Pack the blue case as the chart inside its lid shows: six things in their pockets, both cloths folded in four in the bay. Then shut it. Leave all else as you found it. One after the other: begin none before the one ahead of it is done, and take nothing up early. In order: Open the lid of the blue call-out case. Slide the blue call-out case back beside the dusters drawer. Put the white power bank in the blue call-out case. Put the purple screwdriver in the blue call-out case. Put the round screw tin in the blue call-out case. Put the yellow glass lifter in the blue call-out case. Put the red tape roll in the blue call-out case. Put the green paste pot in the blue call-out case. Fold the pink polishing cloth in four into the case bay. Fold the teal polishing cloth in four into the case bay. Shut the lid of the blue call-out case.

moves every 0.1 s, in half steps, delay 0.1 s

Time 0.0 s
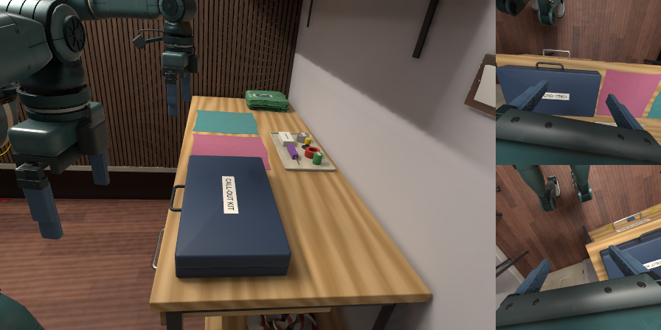C528 R448562335500600501506499600110e441517260 L463556429500600500505500600110e391507448

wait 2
L503500502501502498500
L509500505505502494500
L515498507506504489500
L523496510510506485500e494490495
L529494515512510481500e492486494
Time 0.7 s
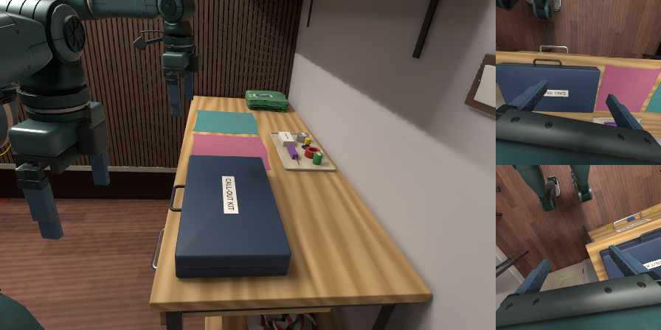C528 R448562335500600501506499600110e441517260 L466556431507600504508495600110e390506447

L533488516517512478500e491486493
L539484518518516474500e489488494
L544480519521520470500e486486492
L548472520526522467500e483484492
L552464518530526465500e482482491
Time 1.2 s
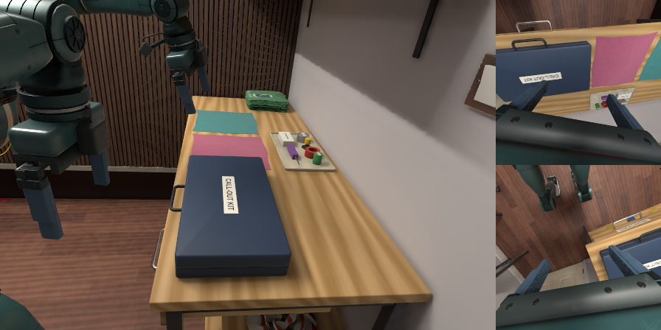C528 R448562335500600501506499600110e441517260 L477551436532593519519474595110e387502445

L553454516533530465500e480482490
L553446511537534463500e477482490
L550438504540540463500e473482489
L550430498544544461500e470480489
L543428493547546463500e467484490
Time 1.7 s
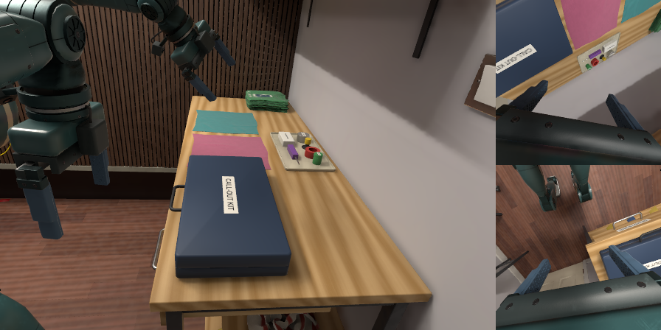C528 R448562335500600501506499600110e441517260 L491536438568567530532436570110e381497442

L535424484553552462500e465486490
L526420480558554465500e461494495
L514416483564554464500e456504504
L502418484570556463500e453516511
L489426476574558464500e450522514
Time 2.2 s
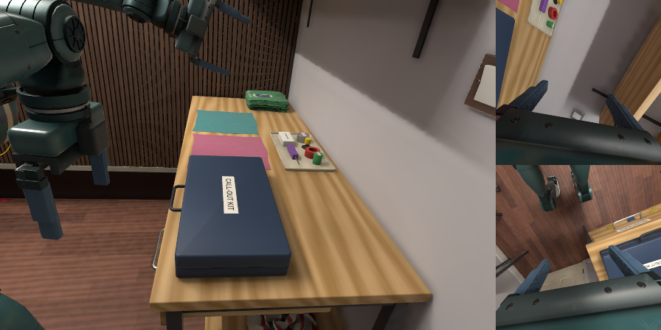C528 R448562335500600501506499600110e441517260 L496515434595527515526404508110e371496442

L477438474578554465500e452532518
L469450478578546465500e459546526
L464466482580542466500
L460486479582540468500
L458506472585540470500
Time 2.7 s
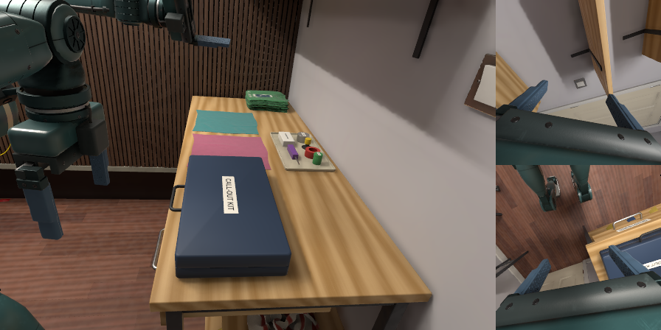C528 R448562335500600501506499600110e441517260 L489504429599500483490419442110e361505446

L457526464586540471500
L457542461586540471500
L457560461588542473500e494560523
L459576462588542475500e500562523
L462590465587542477500e507560521
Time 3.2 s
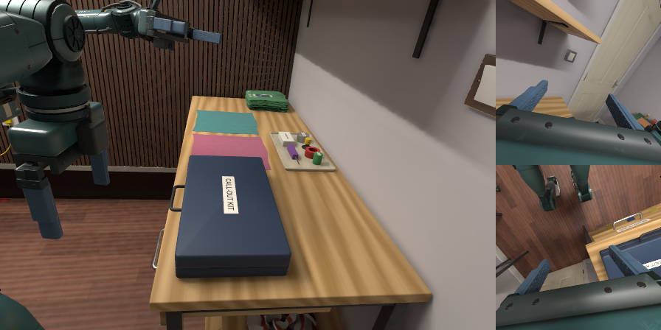C528 R448562335500600501506499600110e441517260 L477517418583507445445496417110e357524455

L464600472586542478500e512554517
L468604480585542483500e516550515
L470606489584544484500e523542513
L473608499582544486500e527540511
L477602510578542488500e528536509
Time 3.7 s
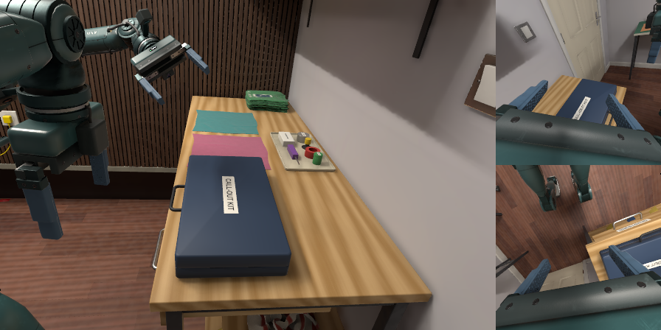C528 R448562335500600501506499600110e441517260 L468544413562543434425556466110e361537458

L481596521576540491500e529532508
L485588529573540494500e532528508
L487580539572538496500e533524506
L493566545568534498500e532518505
L494554549564530502500e533516506
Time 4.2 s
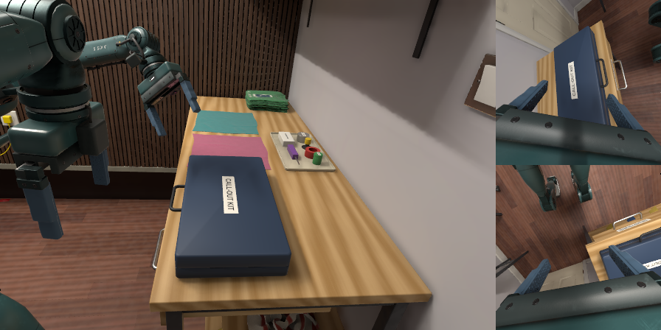C528 R448562335500600501506499600110e441517260 L464566421544578455429561535110e369544460

L495542552560528504500e532512505
L496532553555526505500e530506504
L498524552552522505500e524504501
L500514548546520506500e524502501
L500506546542516505500e522502502
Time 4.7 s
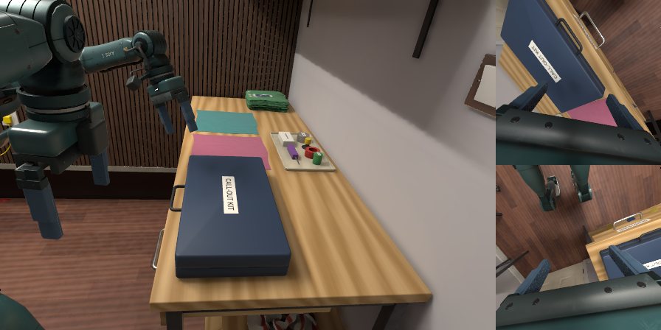C528 R448562335500600501506499600110e441517260 L463574435534594489440530574110e376546460

L498502542536512506500e519502502
L497498536532510508500e517500501
L499494530528508507500e517498501
L500496526522506505500e512498501
L501496518516506502500e507500501
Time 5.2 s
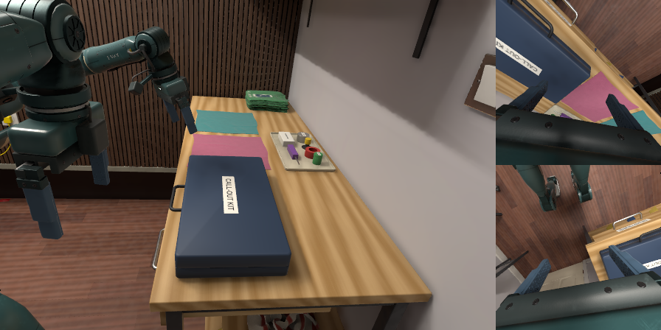C528 R448562335500600501506499600110e441517260 L463573443529595511446507584110e380546460

L500496513510504503500e504500501
L499498507506502502500e504500501
hold
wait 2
B500501500
B500503498
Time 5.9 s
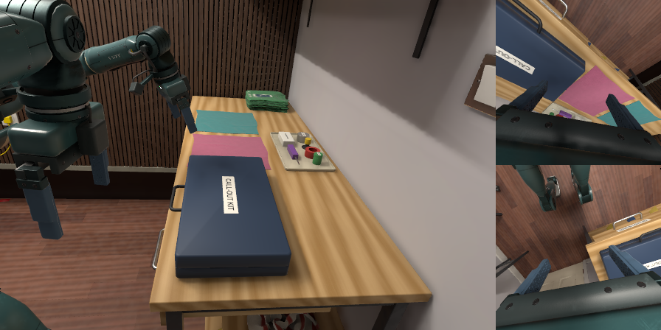C528 R448562335500600501506499600110e441517260 L463573446528595517448500585110e381546460

L500500500 B499506496
B499509494
B498513493
B498516491
B498519489
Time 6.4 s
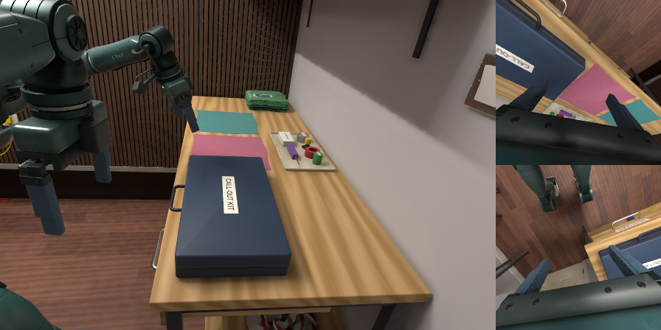C528 R448562338500600501508499600110e439517264 L465573448528595516449500586110e383546465

B498521488
B497524486
B497526485
B497529483
B497531482
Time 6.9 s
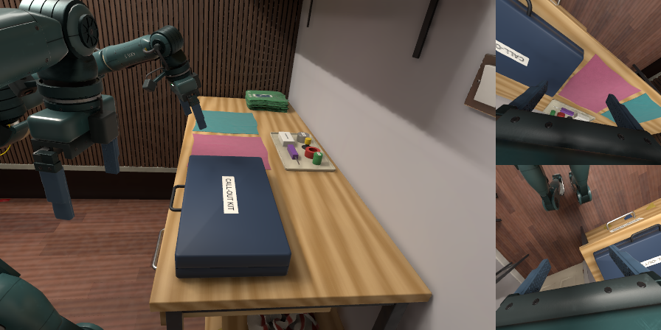C528 R448562346500600501513499599110e435517273 L470573455529595515454500589110e390546477

B496533481
B496534480
B496536479
B496538477
B496539477
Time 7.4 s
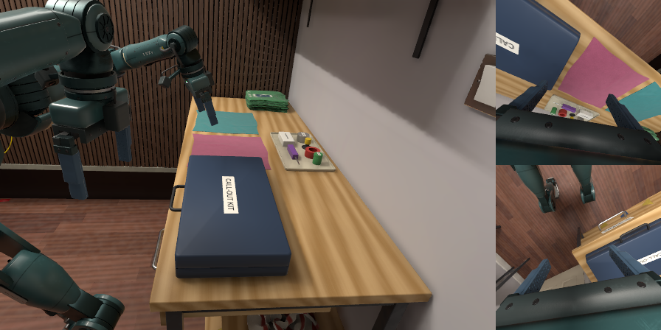C528 R449562357500600501520499598110e430517286 L479573465530595513460500592110e401546493

B496540477
B496540477
B496541476
B496541475
B496541476
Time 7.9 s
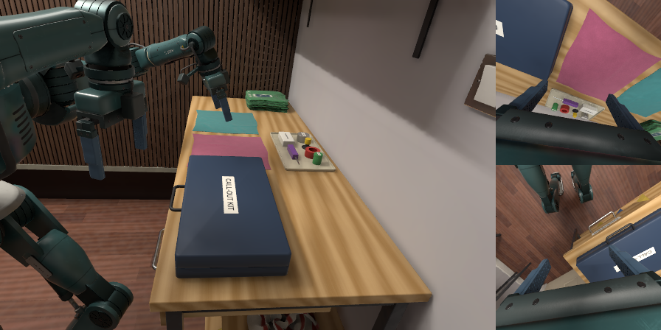C528 R451562371500600501528499596110e426517301 L490573475531595510468500595110e415546510

B496540477
B495540477
B496539477
B496539477
B496537478
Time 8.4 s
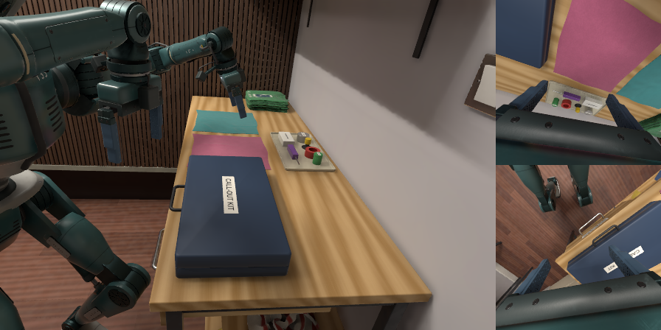C528 R454562384501600501536499593110e423517317 L501573485531595507477500597110e430546526

B496535479
B496534480
B497532482
B497529483
B497527484
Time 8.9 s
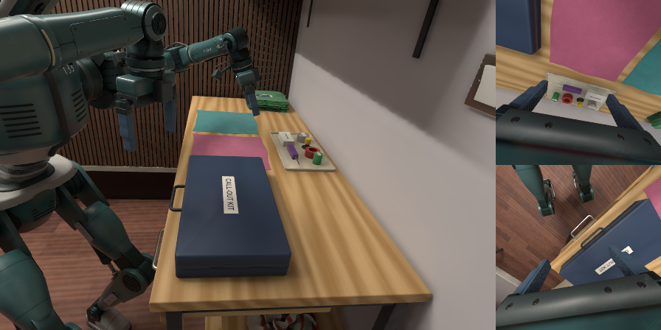C528 R457562396501600500543499590110e422517330 L512573492532595505484500599110e443546538

B497525485
B497523487
B498520489
B498517490
B498514491
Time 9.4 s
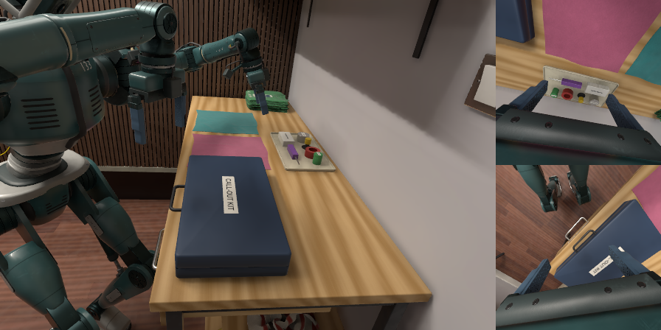C528 R460562403501600501548499588110e421517339 L520573497532595504489500599110e452546545

B499511493
B499508496
B499504498
hold
hold
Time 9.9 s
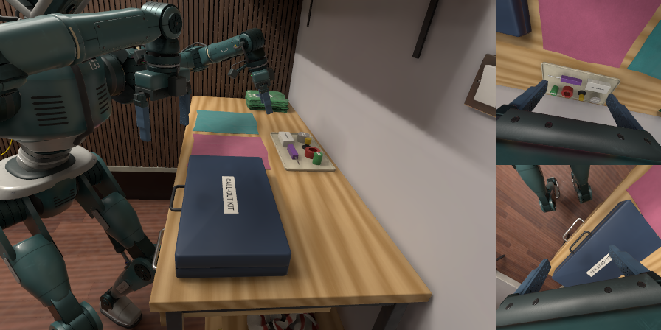C528 R461562406501600500549499587110e421517342 L522573498532595503490500600110e455546548

hold
hold
hold
R502518497500522500460 L498500509
R505536494500544500460 L499500517500498500500
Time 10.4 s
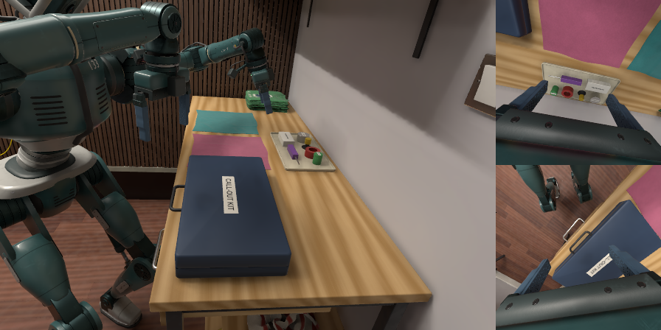C528 R461563405501600500554499584110e421518341 L522573499532595503490500600110e455546548

R506546492500554500460
R505546491500556500460
R505546491500556500460 L500500500
R505544494500554500460
R506548492500554500460
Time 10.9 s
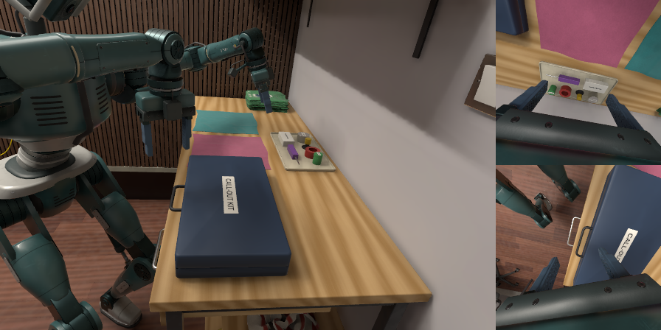C528 R462575403500600500588499548065e421521339 L522573500532595503490500599110e454546548

R506554492500554500460
R505554494500548500463e503508500
R504550495500542500500e503508500
R501550498500524500500
R500550500500508500500
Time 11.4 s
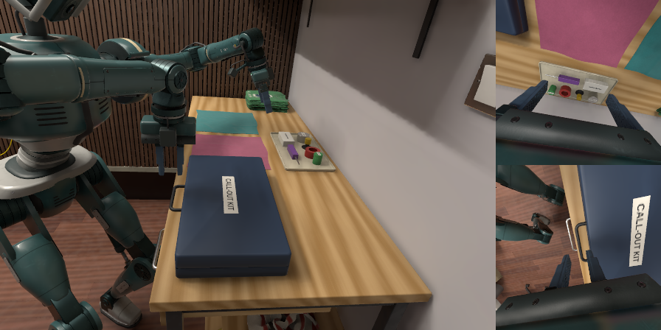C528 R463589402500600500599500511020e422524339 L522573501532595503490500599110e454546548

R498534499
R500512500
hold
hold
R501518498
R500538497
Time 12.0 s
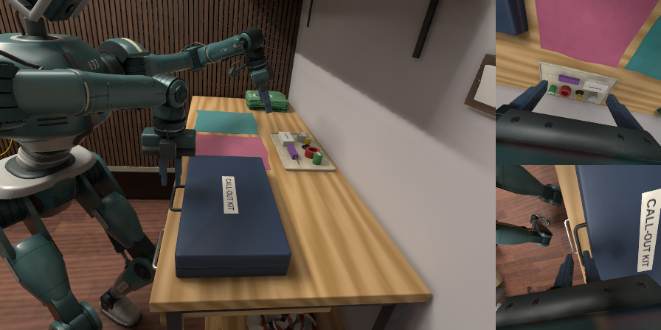C528 R464593401500600500599500511019e423527339 L522573501532595503490500599110e454546548

R500548497 L500500500
R501546498
R500546500
R500542500
R500528500
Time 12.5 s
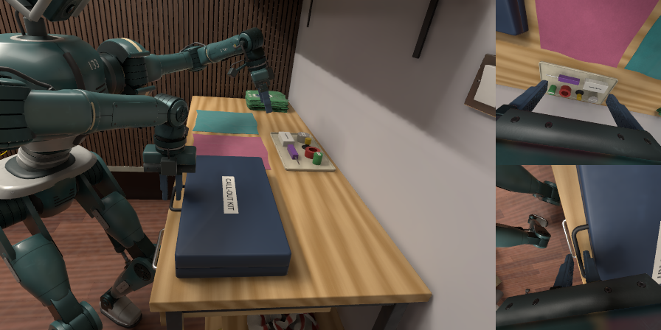C528 R463606401500600500599500511019e425533339 L522573501532595503490500599110e454546548

hold
hold
R500498500500500500481
hold
hold
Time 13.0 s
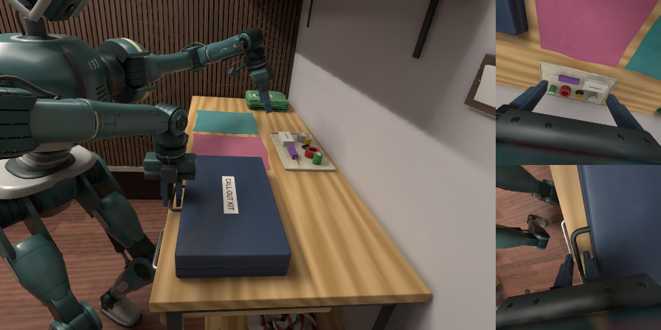C528 R464608401500600500599500511013e425534339 L522573501532595503490500599110e454546548

hold
R498492499500502497500
R506456499500502490500
R517416501502500478500
R529394502503502474500
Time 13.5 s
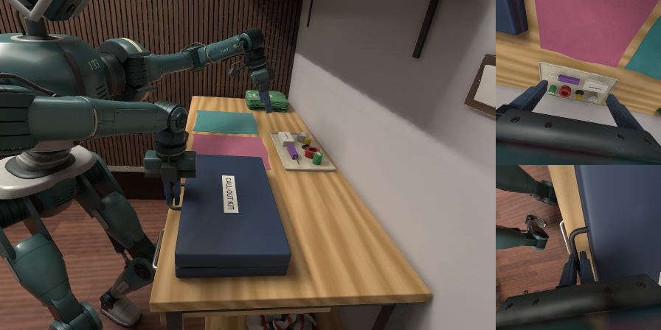C528 R464605401503600500599497511008e424532338 L522573501532595503490500599110e454546548

R539392503502502471500
R548398504501502473500e482446504
R558400505502502471500e485452509
R566408506504502472500e492462514
R573414507504502472500
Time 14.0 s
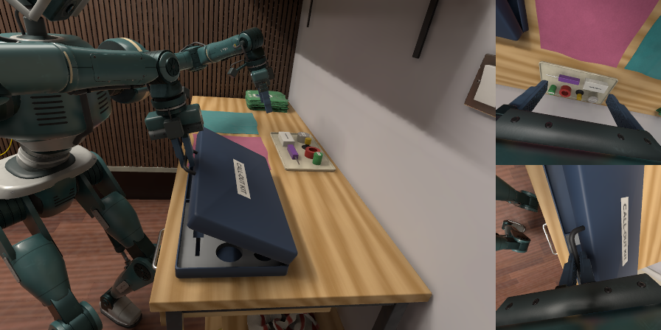C528 R477575402530595503595470511008e419517338 L522573501532595503490500599110e454546548

R583422507502502471500
R591430508502502471500
R599440510502500471500
R604448511504500470500
R605460512504500470500
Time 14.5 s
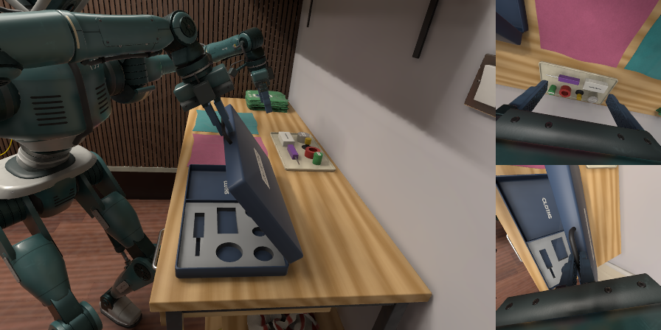C528 R500556405552585506585448509007e422514346 L522573501532595503490500599110e454546548

R611468511504500470500
R613480512502500471500
R613490512502500471500
R608502511504500472500
R601512511503500474500
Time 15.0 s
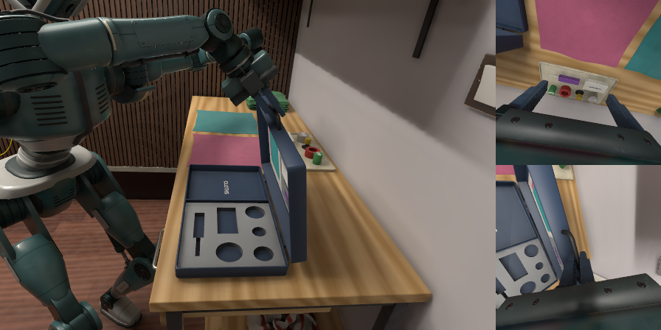C528 R528548408572569507569428507008e430520359 L522573501532595503490500599110e454546548

R587520510502498478500
R571524507501498483518
R542522505
R516514502
R499516502500500503500
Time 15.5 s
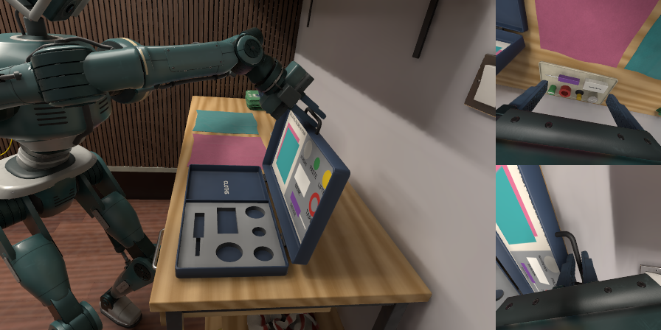C528 R546549409582556509556417506022e435526369 L522573501532595503490500599110e454546548

hold
hold
hold
R467498497 L514508514496476502466
R435478492498498506540 L527516527492454507500
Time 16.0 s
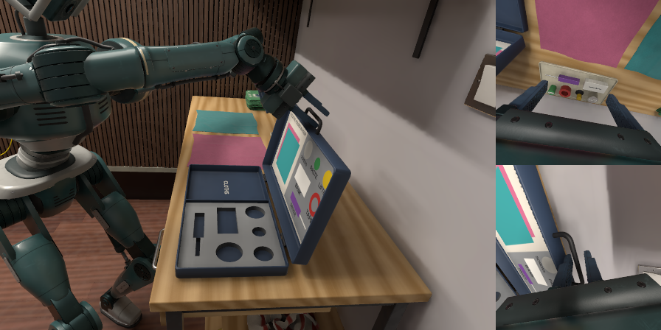C528 R545548409583555509555417506022e434525366 L522573501532595503488500599110e454546548

R416474480497494508540 L532518530490444510500
R414482463493488512540 L532516530488444509500
R408500435485478519540 L532518530488444509500
R400518414479468527540 L531518529491444508500
R396530403474462533534 L532518528491444508500
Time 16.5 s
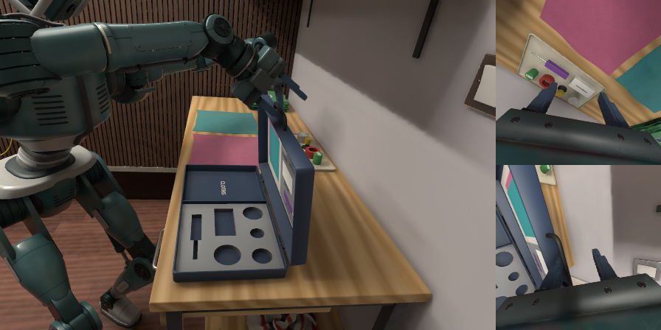C528 R524543401577562515559421517060e422518342 L531578510521597508441507580076e460546545

R394540409473460535500 L532518528491444508500
R399548402471462533500e439508426 L533520529490444510500
R402544398472462532500 L536520526490444510500
R397530408475460529500 L532518528489444507500
R392524415478460528500 L529518531489444507500
